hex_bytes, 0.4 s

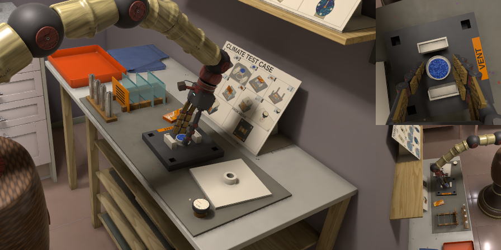R 41 771 1218, -33 94 -12, -32 1 95, 60. Camera 836, 4 52 86, 100 -7 0

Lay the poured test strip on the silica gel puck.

8168067B7800800800854
